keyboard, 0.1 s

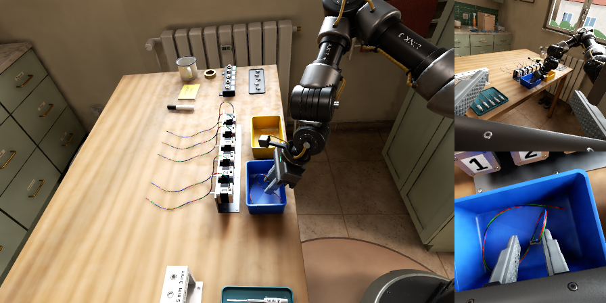R 50 633 465, -47 89 2, 4 0 100, 29. L 363 278 -126, -58 7 81, 82 2 58, 110. Camera 664, -8 72 69, 99 11 0

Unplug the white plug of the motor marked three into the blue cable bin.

R> z40
